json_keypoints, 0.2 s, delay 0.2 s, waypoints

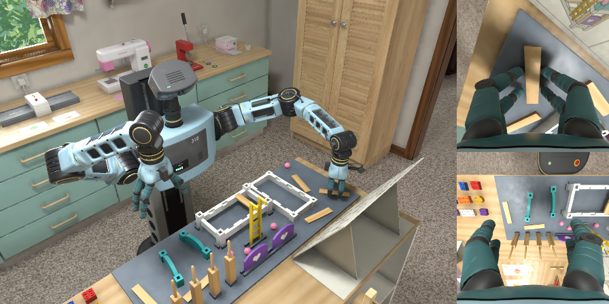R 395 -273 285, 0 0 -100, 0 100 0, 112, tips 19 -66 131, 19 66 131, -19 66 131, -19 -66 131. L 547 358 28, 0 0 -100, 54 -84 0, 29, tips 19 22 131, 19 -23 131, -19 -23 131, -19 21 131. Base. Camera 1069 -591 923, -63 53 -57, 66 75 -4
{"right": {"points": [395.3, -273.2, 405.4, 395.4, -339.2, 285.5, 395.2, -207.5, 285.3], "thumb": [18.6, -65.9, 131.1], "index": [18.6, 65.8, 131.2], "middle": [-18.6, 65.8, 131.2], "ring": [-18.6, -65.7, 131.2]}, "left": {"points": [547.3, 358.1, 147.6, 560.4, 337.5, 27.6, 534.1, 378.4, 27.6], "thumb": [18.6, 22.0, 131.2], "index": [18.6, -22.8, 131.2], "middle": [-18.6, -23.4, 131.1], "ring": [-18.6, 21.4, 131.4]}, "base": [0.0, 0.0, 0.000]}

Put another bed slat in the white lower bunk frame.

{"right": {"points": [395.2, -273.2, 405.6, 395.1, -339.1, 285.6, 395.1, -207.4, 285.6], "thumb": [18.6, -65.8, 131.2], "index": [18.6, 65.7, 131.2], "middle": [-18.6, 65.7, 131.2]}, "left": {"points": [547.2, 358.1, 145.5, 556.0, 344.8, 25.5, 538.9, 371.4, 25.5], "thumb": [18.5, 13.2, 130.4], "index": [18.6, -13.1, 129.5], "middle": [-18.6, -13.3, 129.3], "ring": [-18.6, 9.9, 129.8]}, "base": [0.6, 0.1, 0.000]}
